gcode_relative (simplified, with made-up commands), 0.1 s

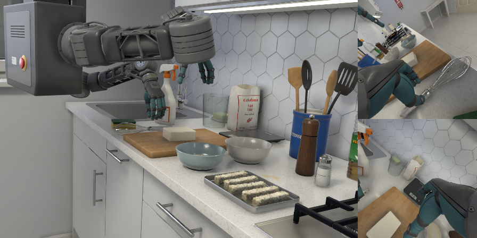R 431 -239 1145, 0 0 -100, 100 0 0, 96, tips 15 -12 123, 21 106 124, 4 106 125, -13 107 122. L 408 -25 982, 0 -1 -100, 17 99 -1, 32, tips 15 -23 124, 21 -70 126, 4 -70 125, -13 -71 122. Base. Camera -430 -1239 1269, 62 76 -20, 78 -62 6

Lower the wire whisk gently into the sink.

T2 G91 G1 X0.7 Y0.6 Z-14.3 A0.0 B0.0 C0.0 S32.2
